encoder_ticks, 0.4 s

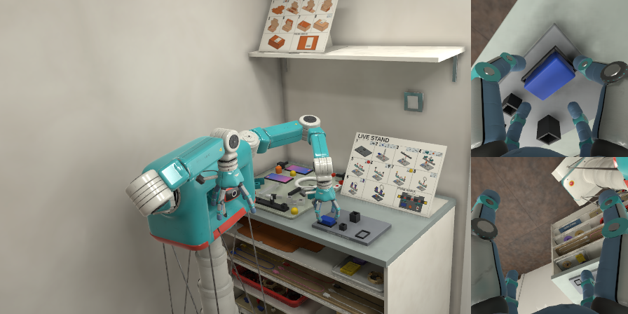R joints 107 74 -62 129 127 -97 -7, 285 -209 335, 0 0 -100, 0 100 0, 126, tips 0 -73 123, 72 0 123, 0 72 123, -72 0 123. L joints 62 78 -73 125 -99 77 -131, 365 322 59, 1 2 -100, -97 23 -1, 73, tips 0 43 123, 43 0 123, 0 -43 123, -43 0 123. Torso joints 447. Base. Camera 1040 -1264 961, -53 78 -34, 84 53 -11
3270,2885,1337,3513,3498,943,1973,126,0,-73,123,72,0,123,0,72,123,-72,0,123,2758,2933,1222,3472,919,2924,554,73,0,43,123,43,0,123,0,-43,123,-43,0,123,447,0,0,2048

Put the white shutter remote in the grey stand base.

3241,2877,1370,3514,3492,928,1985,126,0,-73,123,72,0,123,0,72,123,-72,0,123,2765,2929,1200,3467,912,2911,556,73,0,43,123,43,0,123,0,-43,124,-43,0,123,453,0,0,2048
